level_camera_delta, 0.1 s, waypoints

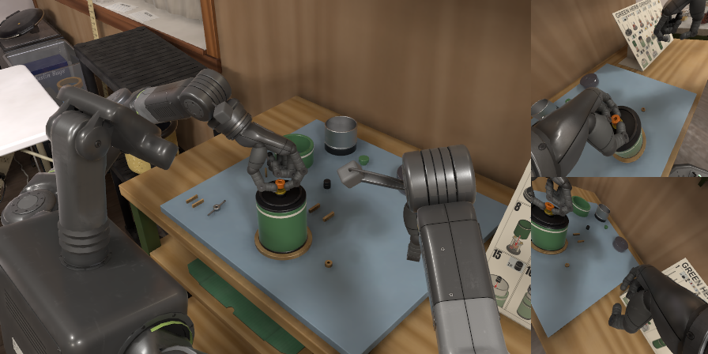R 188 560 586, -1 100 0, 33 1 94, 16, tips 17 25 106, 17 69 108, 6 44 74, -10 40 66, -21 39 59. L -7 603 780, 10 92 -39, -98 2 -20, 3, tips 18 -33 106, 18 -59 108, 7 -44 66, -10 -42 59, -21 -41 53. Base. Camera 745, -4 59 81, 100 6 0

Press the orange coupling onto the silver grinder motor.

R501500500500500500501t500500501i500500500m500500500r500500500l500500500 L500501500501500500497t500499499i500503499m500500500r501500500l500500499 B500500500
